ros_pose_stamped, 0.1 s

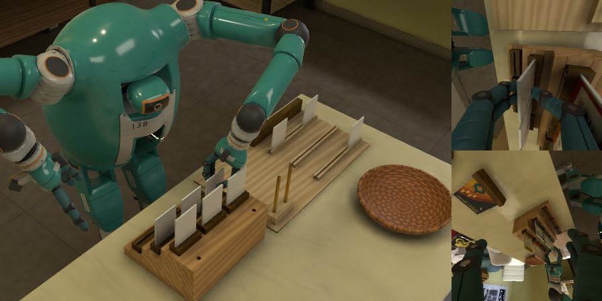R 379 -391 1094, 22 42 -88, -89 45 -1, 126, tips 0 -75 146, 12 74 147, -12 74 147. L 401 11 919, -25 -21 -94, 96 8 -27, 14, tips 0 15 145, 12 -15 147, -12 -15 147. Base. Camera 1231 -852 2025, -52 56 -64, 70 71 5
right_pose: {position: {x: 0.3791, y: -0.3908, z: 1.0944}, orientation: {x: -0.511, y: 0.824, z: 0.125, w: 0.212}}
right_gripper: {position: 0.1261}
right_thumb: {thumb_x: 0.0000, thumb_y: -0.0749, thumb_z: 0.1456}
right_index: {index_x: 0.0115, index_y: 0.0737, index_z: 0.1467}
right_middle: {middle_x: -0.0115, middle_y: 0.0737, middle_z: 0.1467}
left_pose: {position: {x: 0.4015, y: 0.0105, z: 0.9190}, orientation: {x: -0.657, y: -0.735, z: 0.165, w: 0.022}}
left_gripper: {position: 0.0136}
left_thumb: {thumb_x: 0.0000, thumb_y: 0.0153, thumb_z: 0.1451}
left_index: {index_x: 0.0115, index_y: -0.0155, index_z: 0.1468}
left_middle: {middle_x: -0.0115, middle_y: -0.0155, middle_z: 0.1467}
base: {forward: 0.0000, left: 0.0000, turn_left: 0.000}

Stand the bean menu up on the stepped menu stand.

right_pose: {position: {x: 0.3791, y: -0.3907, z: 1.0941}, orientation: {x: -0.511, y: 0.824, z: 0.125, w: 0.212}}
right_index: {index_x: 0.0115, index_y: 0.0736, index_z: 0.1468}
right_middle: {middle_x: -0.0115, middle_y: 0.0736, middle_z: 0.1468}
left_pose: {position: {x: 0.4015, y: 0.0105, z: 0.9313}, orientation: {x: -0.657, y: -0.735, z: 0.165, w: 0.022}}
left_gripper: {position: 0.0133}
left_thumb: {thumb_x: 0.0000, thumb_y: 0.0157, thumb_z: 0.1457}
left_index: {index_x: 0.0115, index_y: -0.0147, index_z: 0.1470}
left_middle: {middle_x: -0.0115, middle_y: -0.0149, middle_z: 0.1469}
